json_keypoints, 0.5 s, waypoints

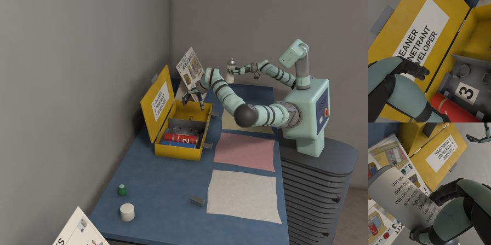R 570 -209 212, 100 -3 -8, 3 100 0, 45, tips 13 12 104, 17 70 105, 3 70 105. L 497 350 212, 0 0 -100, -100 0 0, 81, tips 12 10 103, 17 -89 104, 3 -90 105. Base. Camera -264 1616 946, 47 -73 -49, -84 -55 2
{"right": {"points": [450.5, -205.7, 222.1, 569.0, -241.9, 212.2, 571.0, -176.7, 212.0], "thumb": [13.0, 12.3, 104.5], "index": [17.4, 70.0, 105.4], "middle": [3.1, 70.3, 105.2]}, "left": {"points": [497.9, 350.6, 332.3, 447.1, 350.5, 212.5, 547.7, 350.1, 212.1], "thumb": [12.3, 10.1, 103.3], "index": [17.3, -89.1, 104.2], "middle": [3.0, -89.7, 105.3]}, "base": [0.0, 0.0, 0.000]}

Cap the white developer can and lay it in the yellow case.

{"right": {"points": [450.7, -142.5, 236.2, 569.8, -169.6, 225.6, 570.7, -119.1, 225.8], "thumb": [14.3, 44.4, 94.6], "index": [16.9, 47.3, 101.5], "middle": [3.4, 57.7, 102.6]}, "left": {"points": [497.5, 351.0, 332.3, 446.7, 350.8, 212.5, 547.3, 350.3, 212.2], "thumb": [12.4, 9.9, 103.4], "index": [17.3, -88.6, 104.5], "middle": [3.1, -89.9, 105.3]}, "base": [0.0, -0.1, 0.000]}
